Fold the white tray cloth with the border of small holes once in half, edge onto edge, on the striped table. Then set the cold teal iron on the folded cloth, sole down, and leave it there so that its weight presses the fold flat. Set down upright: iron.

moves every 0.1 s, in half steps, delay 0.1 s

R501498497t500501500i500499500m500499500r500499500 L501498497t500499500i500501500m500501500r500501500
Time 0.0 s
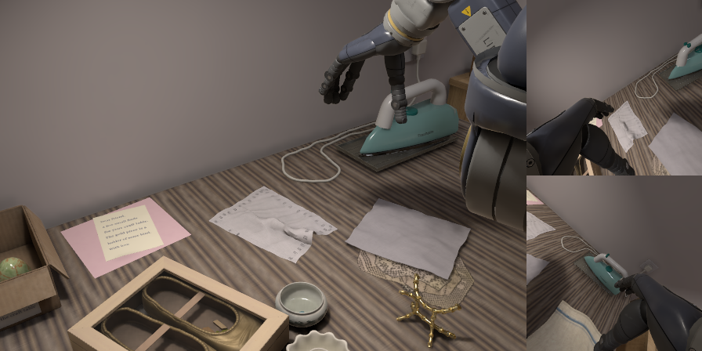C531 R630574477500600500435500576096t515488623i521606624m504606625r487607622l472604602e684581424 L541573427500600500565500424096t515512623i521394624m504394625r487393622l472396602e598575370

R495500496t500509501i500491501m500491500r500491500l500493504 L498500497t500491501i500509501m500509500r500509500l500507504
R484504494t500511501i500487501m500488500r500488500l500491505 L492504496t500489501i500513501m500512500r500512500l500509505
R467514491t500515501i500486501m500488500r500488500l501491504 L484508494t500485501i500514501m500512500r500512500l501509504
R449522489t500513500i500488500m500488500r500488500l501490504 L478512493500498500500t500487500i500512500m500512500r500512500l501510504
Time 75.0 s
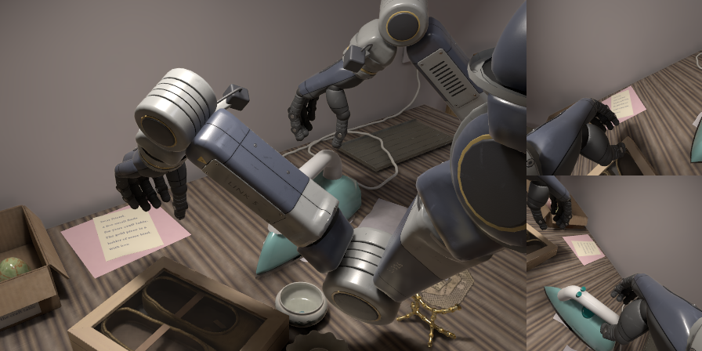C531 R524590437500600500414500552050t515515625i521579626m504579625r488580621l473582609e598596429 L465600400508599513567504426031t515476624i521430625m504430626r488429622l473427609e532602362

R567464537e524492527
R559470532
R544478525
R527484515
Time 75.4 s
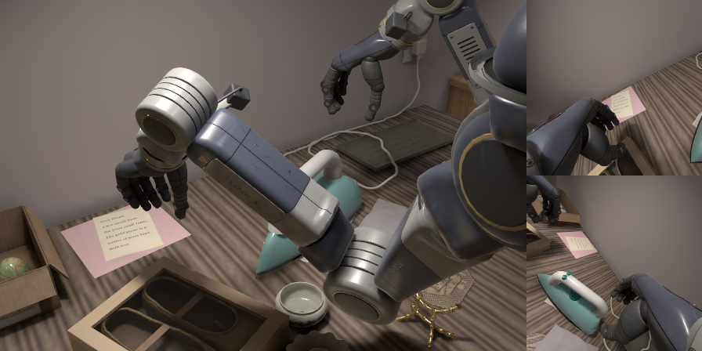C531 R539582445500600500414500552050t515515625i521579626m504579625r488580621l473582609e603595434 L466600400508599513567504426031t515476624i521430625m504430626r488429622l473427609e532602362

R515490507
hold
hold
hold
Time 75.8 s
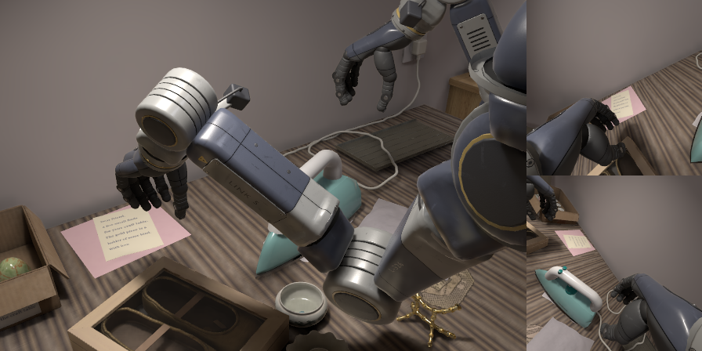C531 R542580447500600500414500552050t515515625i521579626m504579625r488580621l473582609e604594436 L465600400508599512567504426031t515476624i521430625m504430626r488429622l473427609e532602362

hold
R502500499
R503502501
hold
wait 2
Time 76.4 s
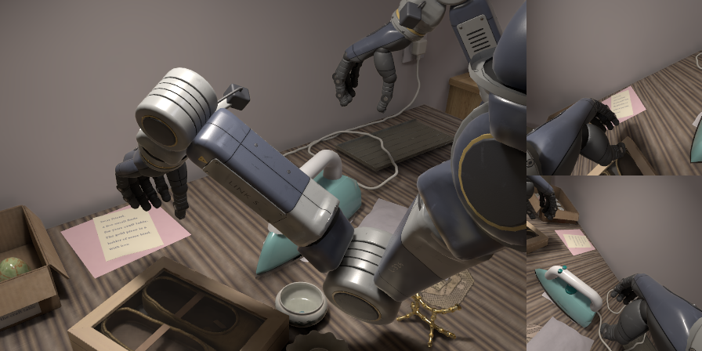C531 R543580448500600500414500552050t515515625i521579626m504579625r488580621l473582609e605595436 L465600400508599512567504426031t515476624i521430625m504430626r488429622l473427609e532602362

hold
hold
hold
hold
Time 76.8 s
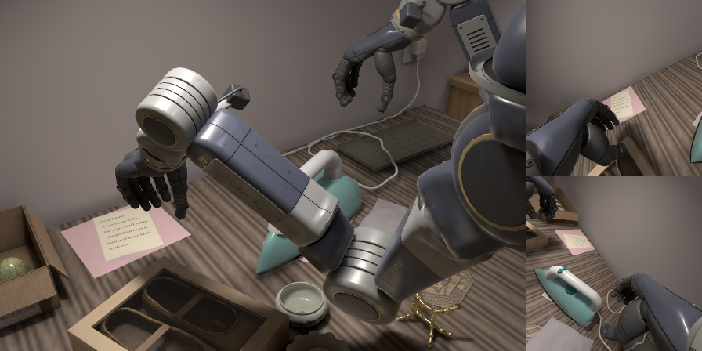C531 R542580448500600500414500552050t515515625i521579626m504579625r488580621l473582609e605595436 L465600400508599512567504426031t515476624i521430625m504430626r488429622l473427609e532602362

hold
hold
hold
hold
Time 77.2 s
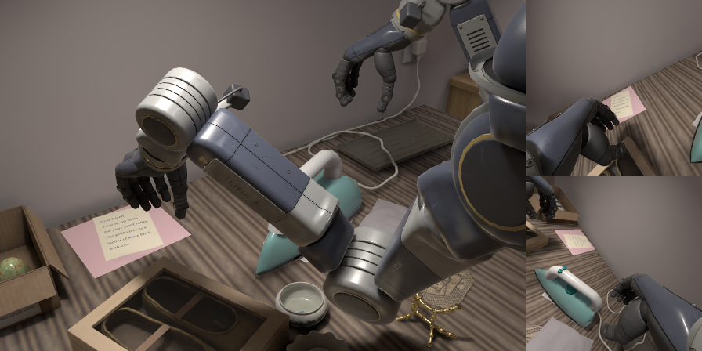C531 R542580448500600500414500552050t515515625i521579626m504579625r488580621l473582609e605595436 L465600400508599512567504426031t515476624i521430625m504430626r488429622l473427609e532602362

done
